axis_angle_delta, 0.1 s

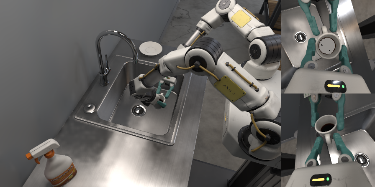R 428 -72 107, 12 89 -43, 99 -14 0, 27. L 438 -22 115, -33 -50 -80, -83 55 0, 62. Camera 309 633 903, 21 -63 -75, -95 -31 0

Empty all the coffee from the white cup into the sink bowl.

right position: 0.0 0.1 0.0; rotation: -0.19 -0.20 -0.96 0.1; gripper: 0.0
left position: 0.0 0.0 0.0; gripper: 5.2
